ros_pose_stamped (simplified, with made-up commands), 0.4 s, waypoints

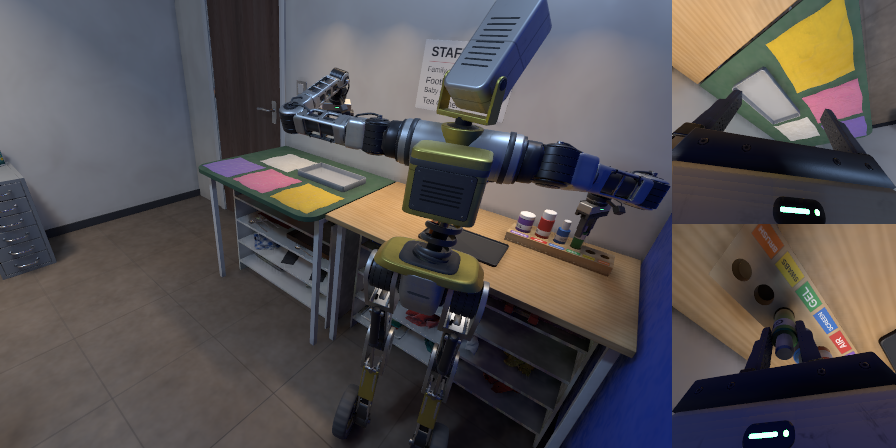R 495 -463 900, 0 0 -100, -74 67 0, 32. L 409 520 1143, 27 15 -95, -50 87 0, 110. Base. Camera -879 -68 1451, 81 35 -47, 42 -90 6
right_pose: {position: {x: 0.4953, y: -0.4628, z: 0.9001}, orientation: {x: -0.406, y: 0.914, z: -0.001, w: 0.000}}
right_gripper: {position: 0.0325}
left_pose: {position: {x: 0.4087, y: 0.5196, z: 1.1431}, orientation: {x: -0.253, y: 0.955, z: 0.040, w: 0.151}}
left_gripper: {position: 0.1100}
base: {forward: 0.0000, left: 0.0000, turn_left: 0.000}

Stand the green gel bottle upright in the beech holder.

right_pose: {position: {x: 0.4960, y: -0.4623, z: 0.8907}, orientation: {x: -0.403, y: 0.915, z: 0.001, w: 0.000}}
right_gripper: {position: 0.0279}
left_pose: {position: {x: 0.4090, y: 0.5190, z: 1.1431}, orientation: {x: -0.252, y: 0.955, z: 0.041, w: 0.151}}
base: {forward: -0.0005, left: 0.0000, turn_left: 0.000}
